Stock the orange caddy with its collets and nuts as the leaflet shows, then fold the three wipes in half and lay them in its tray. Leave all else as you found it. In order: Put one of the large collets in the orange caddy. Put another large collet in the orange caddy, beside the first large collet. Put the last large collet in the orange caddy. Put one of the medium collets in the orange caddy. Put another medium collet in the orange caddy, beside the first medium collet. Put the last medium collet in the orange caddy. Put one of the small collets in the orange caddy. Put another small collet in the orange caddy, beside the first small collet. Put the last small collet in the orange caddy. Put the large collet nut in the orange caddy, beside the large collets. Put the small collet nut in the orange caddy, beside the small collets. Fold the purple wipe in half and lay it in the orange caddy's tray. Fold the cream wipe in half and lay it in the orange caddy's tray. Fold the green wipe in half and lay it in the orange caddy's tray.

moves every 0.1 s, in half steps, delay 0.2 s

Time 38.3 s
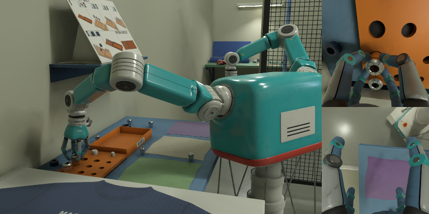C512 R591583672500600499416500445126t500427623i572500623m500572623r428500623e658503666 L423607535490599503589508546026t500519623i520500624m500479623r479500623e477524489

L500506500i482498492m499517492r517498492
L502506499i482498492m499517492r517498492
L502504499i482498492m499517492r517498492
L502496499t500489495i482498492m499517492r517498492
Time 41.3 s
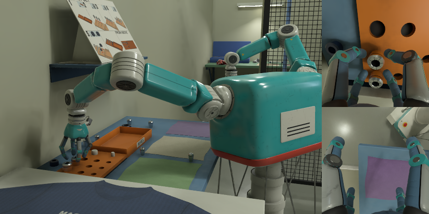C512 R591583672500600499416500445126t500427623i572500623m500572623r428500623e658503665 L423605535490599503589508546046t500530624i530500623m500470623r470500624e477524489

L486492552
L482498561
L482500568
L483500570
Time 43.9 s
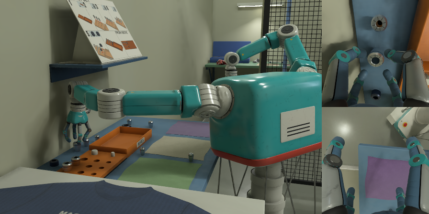C512 R591583672500600499416500445126t500427623i572500623m500572623r428500623e658503666 L413606583490599503589508546046t500530624i530500623m500470623r470500624e460555522

L501512497
L502508499
hold
L502500499
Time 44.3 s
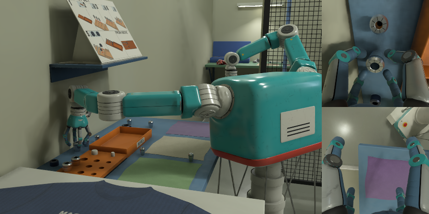C512 R591583672500600499416500445126t500427623i572500623m500572623r428500623e658503666 L412610583490599503589508546046t500530624i530500623m500470623r470500624e460556522

Lt500494499i496500500m500504500r505500499
Lt500487499i489500500m500512500r513500499
Lt500488500i489500500m500512500r512500500
Lt500495500i493500500m500505500r505500500
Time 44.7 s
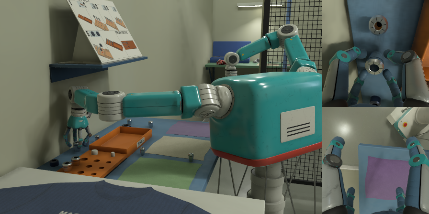C512 R591583672500600499416500445126t500427623i572500623m500572623r428500623e658503666 L413610583490599503589508546037t500524623i526500623m500474623r474500623e460556522

Li499500500
Lt500495497i493500497m500508496r507500497
Lt500490496i487500494m500514494r513500494
Lt500491496
Lr511500495
Lr511500495
Lt500491496
Li487500495r512500495
Li487500494m500514494
hold
Lt500490495i486500494r513500494
Lm500515494
hold
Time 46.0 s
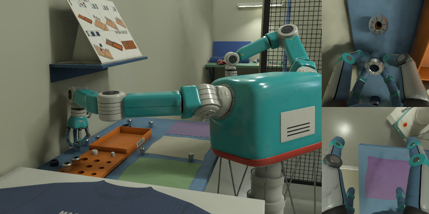C512 R591583672500600499416500445126t500427623i572500623m500572623r428500623e658503666 L413610583490599503589508546027t500519623i521500623m500479623r480500623e460556522

Lr514500494
Li485500493m500516493
hold
Lt500489495r515500493
Li484500493
L501494497m500517492
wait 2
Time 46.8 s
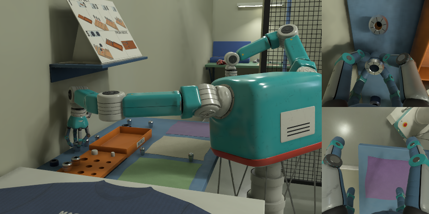C512 R591583672500600499416500445126t500427623i572500623m500572623r428500623e658503666 L412610583490599503589508546026t500519623i521500623m500479623r480500623e460556522

hold
L502492499
L502488499
L501480497
L502472496
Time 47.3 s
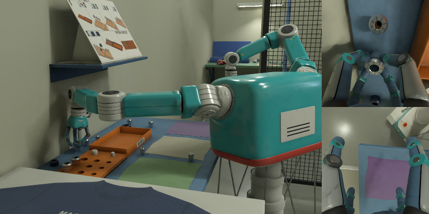C512 R591583672500600499416500445126t500427623i572500623m500572623r428500623e658503666 L413610583490599503589508546026t500519623i521500623m500479623r480500623e460556522

L505462492
L508460486
L512468471
L518478453
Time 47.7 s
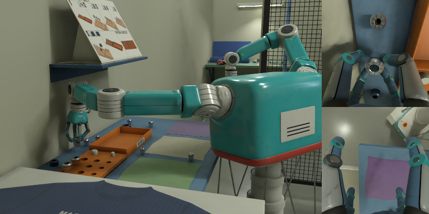C512 R591583672500600499416500445126t500427623i572500623m500572623r428500623e658503666 L413604582490599503589508546026t500519623i521500623m500479623r480500623e460554521

L522488441
L526494436
L528496432
L526496433
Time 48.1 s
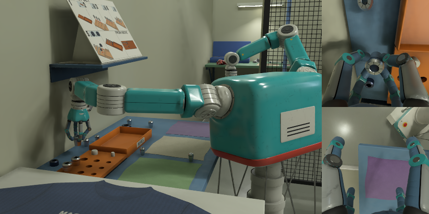C512 R591583672500600499416500445126t500427623i572500623m500572623r428500623e658503666 L417600571489599503589508546026t500519623i521500623m500479623r480500623e462549511

L525496439
L523496443
L522498453
L520500461
